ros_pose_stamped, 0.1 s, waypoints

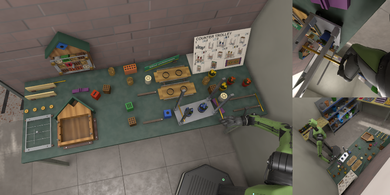R 244 -441 155, 74 32 59, 49 34 -80, 0, tips 18 38 105, 19 53 107, 6 43 64, -10 38 59. Base. Camera 539 83 1381, 16 -35 -92, -92 -40 -1
pose: {position: {x: 0.2436, y: -0.4407, z: 0.1549}, orientation: {x: -0.365, y: 0.271, z: -0.445, w: 0.772}}
gripper: {position: 0.0000}
thumb: {thumb_x: 0.0180, thumb_y: 0.0378, thumb_z: 0.1053}
index: {index_x: 0.0191, index_y: 0.0530, index_z: 0.1072}
middle: {middle_x: 0.0061, middle_y: 0.0432, middle_z: 0.0641}
ring: {ring_x: -0.0096, ring_y: 0.0378, ring_z: 0.0587}
base: {forward: 0.0000, left: 0.0000, turn_left: 0.000}

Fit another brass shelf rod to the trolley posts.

pose: {position: {x: 0.2433, y: -0.4418, z: 0.1547}, orientation: {x: -0.394, y: 0.284, z: -0.430, w: 0.761}}
gripper: {position: 0.0002}
thumb: {thumb_x: 0.0210, thumb_y: 0.0572, thumb_z: 0.0927}
index: {index_x: 0.0232, index_y: 0.0351, index_z: 0.0944}
middle: {middle_x: 0.0061, middle_y: 0.0432, middle_z: 0.0649}
ring: {ring_x: -0.0096, ring_y: 0.0377, ring_z: 0.0587}
base: {forward: -0.0003, left: 0.0000, turn_left: 0.000}
